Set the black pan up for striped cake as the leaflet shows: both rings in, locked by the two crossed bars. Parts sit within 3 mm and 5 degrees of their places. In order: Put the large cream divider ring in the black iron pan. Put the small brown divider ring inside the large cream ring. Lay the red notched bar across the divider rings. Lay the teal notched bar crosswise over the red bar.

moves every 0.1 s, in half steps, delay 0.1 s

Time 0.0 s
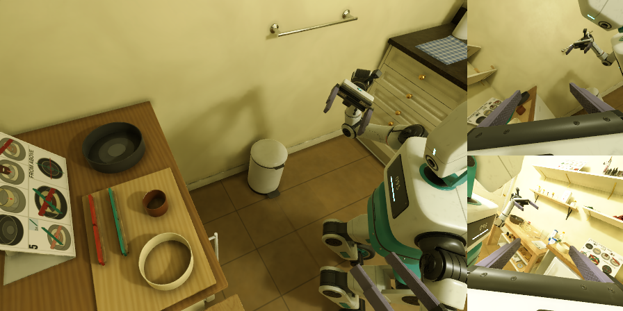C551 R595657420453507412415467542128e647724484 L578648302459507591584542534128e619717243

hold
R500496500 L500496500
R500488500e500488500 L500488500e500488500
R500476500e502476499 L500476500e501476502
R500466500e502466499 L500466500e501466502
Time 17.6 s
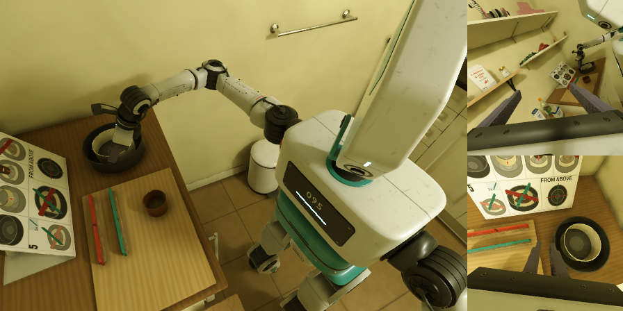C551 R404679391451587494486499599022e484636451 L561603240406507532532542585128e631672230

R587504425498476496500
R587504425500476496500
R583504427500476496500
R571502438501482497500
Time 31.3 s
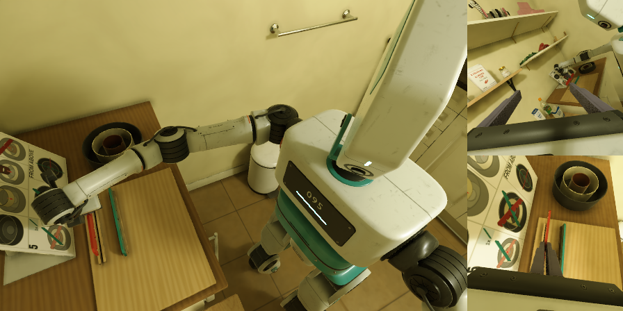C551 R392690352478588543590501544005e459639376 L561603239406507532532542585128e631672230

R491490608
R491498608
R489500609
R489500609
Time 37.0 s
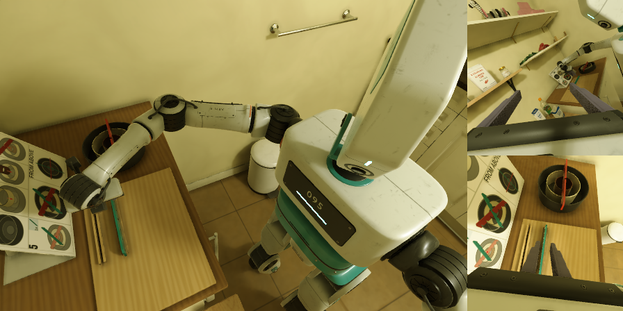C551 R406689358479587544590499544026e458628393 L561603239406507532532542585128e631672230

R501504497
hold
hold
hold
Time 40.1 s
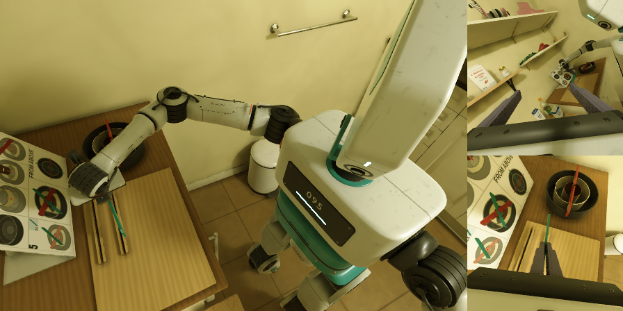C551 R403686364471588538581500559006e458628401 L561603239406507532532542585128e631672230

R478486551500464500500
R479490553500464500500
R477494554500464500500
R477500554500464500500
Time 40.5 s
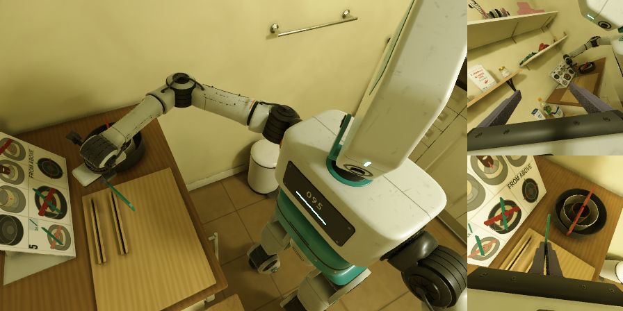C551 R398682375462588530561500579006e462627417 L561603240406507532532542585128e631672230

R477500554500462500500
R479500553500462500500
R479500553500464500500
R478500551500464500500
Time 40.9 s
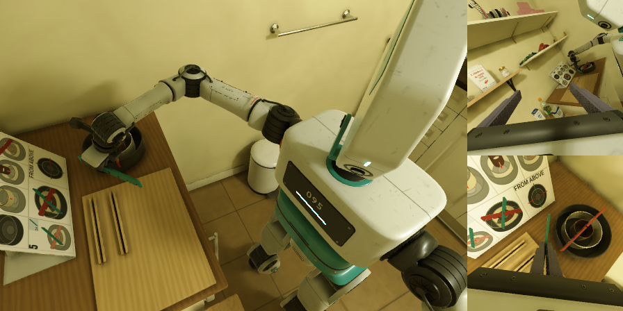C551 R392683387455588518536500593006e468629432 L561603240406507532532542585128e631672230

R479498550500464500500
R480498552500464500500
R480500554500462500500
R480502554498462501500
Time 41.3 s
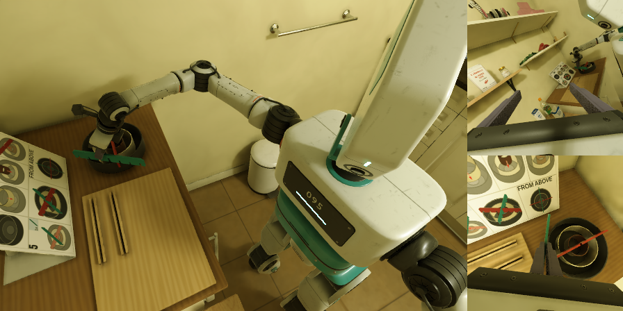C551 R388682398452588505509500600006e476631443 L561603239406507532532542585128e631672230

R480500552499464503500
R480500552501464502500
R482500551502462499500
R481500554500462500500
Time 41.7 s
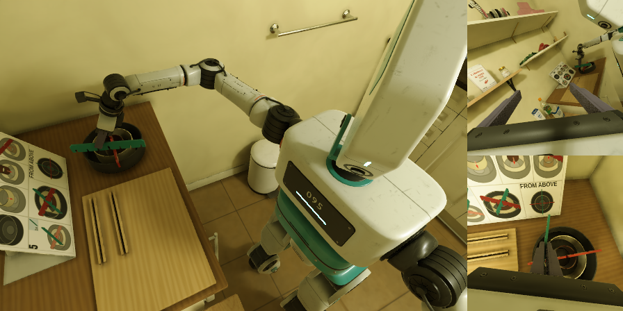C551 R383683410453588491481500598006e482633449 L561603239406507532532542585128e631672230

R481502556501466502500
R482506555501472502500
R485508543503482501500
R489510529503490501500
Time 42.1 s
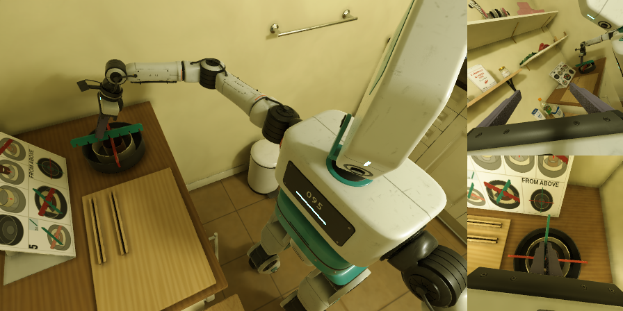C551 R379684422456587480458500591006e482634450 L561603240406507532532542585128e631672230

R494508515
R498504505
R501502502
hold
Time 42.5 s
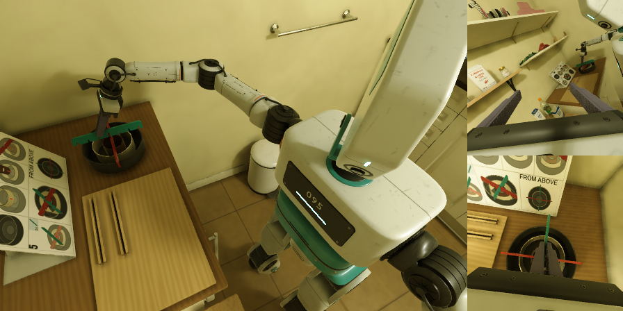C551 R378685424456587479456499590006e482634449 L561603239406507532532542585128e631672230

R500500500499500498500
hold
hold
R502510499
R502522499
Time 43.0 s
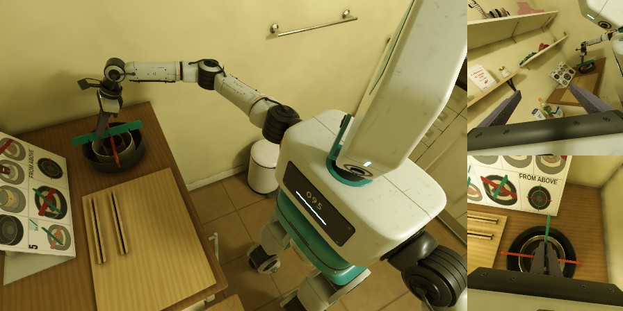C551 R378685425457588479456500590006e481634449 L561603239406507532532542585128e631672230

R500528500499500498500
R500526500
R500526500
R500524500
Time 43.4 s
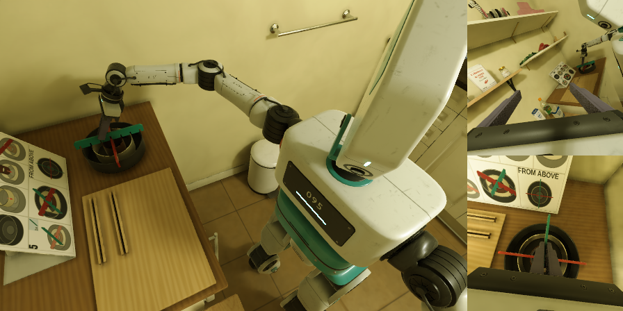C551 R378691424457588479456501590006e481635449 L561603240406507532532542585128e631672230

R500522500
R500520500
R500514500
R502508499
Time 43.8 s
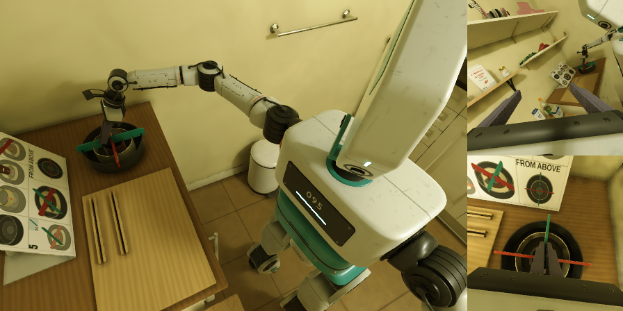C551 R378696424457588479456500590006e481636449 L561603239406507532532542585128e631672230

hold
hold
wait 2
R500500500500498500526
hold
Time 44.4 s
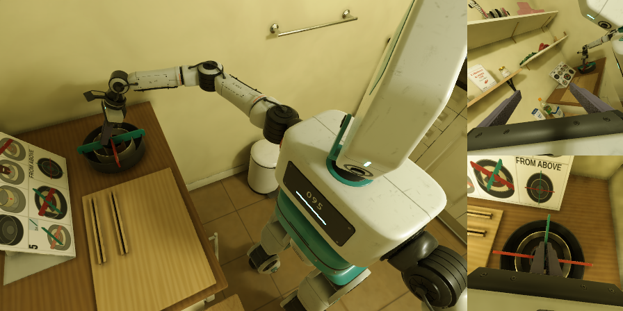C551 R378697424457588478456500590006e482636449 L561603239406507532532542585128e631672230

hold
hold
hold
hold
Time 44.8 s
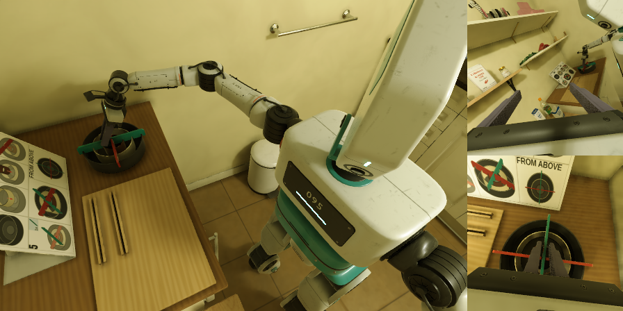C551 R378697424457588478455500589031e482636449 L561603239406507532532542585128e631672230

hold
hold
R500476500
R504448503
R518426508
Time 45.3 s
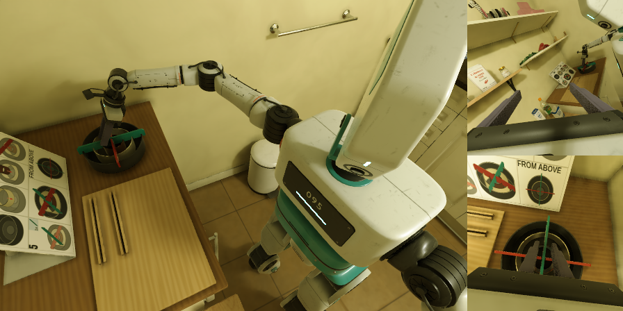C551 R378693424457588478455500589032e482635449 L561603240406507532532542585128e631672230

R535416518
R551420527
R559434529
R550452525
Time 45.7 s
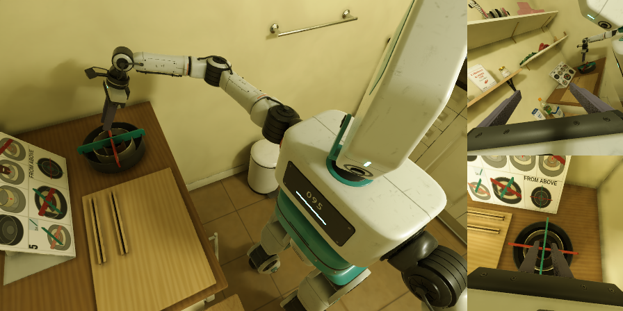C551 R387676429457588478455500589032e487634454 L561603239406507532532542585128e631672230

R536468517
R521482509
R509492504
hold
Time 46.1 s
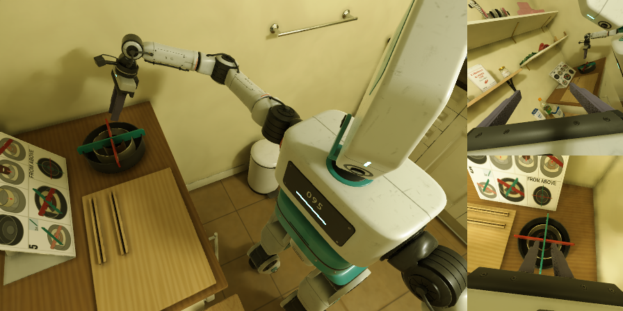C551 R394669432457588478455500589032e493635458 L561603239406507532532542585128e631672230

hold
hold
hold
hold
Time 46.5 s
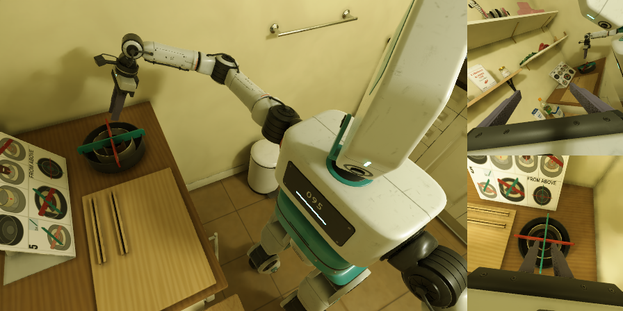C551 R394669432457588478455500589032e493635458 L561603239406507532532542585128e631672230

hold
hold
hold
hold
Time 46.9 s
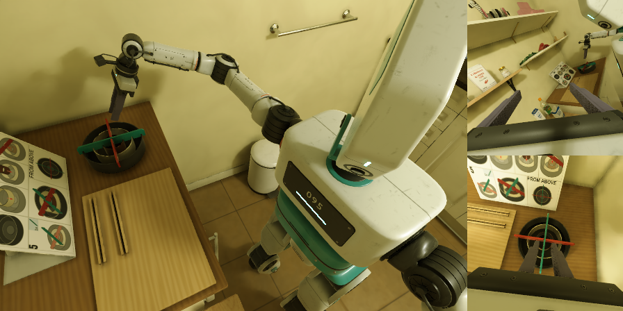C551 R394669432457588478455500589032e493635458 L561603239406507532532542585128e631672230

done
